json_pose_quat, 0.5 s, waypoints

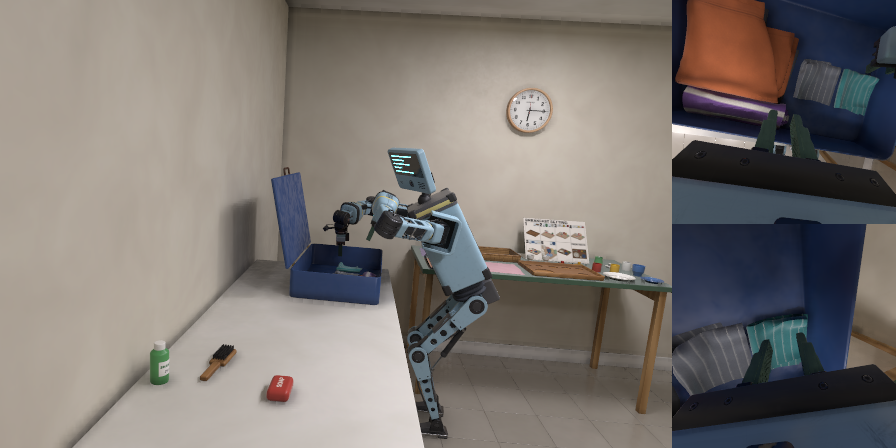R 550 -25 106, 0 -29 -96, 12 -95 29, 35. L 389 197 240, 33 1 -94, 2 -100 0, 20. Base. Camera 271 2495 662, 12 -98 -16, -99 -13 6
{"right": {"position": [0.550, -0.025, 0.106], "rotation": [0.145, 0.988, 0.059, -0.006], "gripper": 0.035}, "left": {"position": [0.389, 0.197, 0.240], "rotation": [0.002, -0.986, -0.008, -0.169], "gripper": 0.020}, "base": [0.000, 0.000, 0.000]}

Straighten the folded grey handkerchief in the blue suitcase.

{"right": {"position": [0.541, -0.007, 0.109], "rotation": [0.105, 0.971, 0.213, -0.014]}, "left": {"position": [0.388, 0.196, 0.240]}}
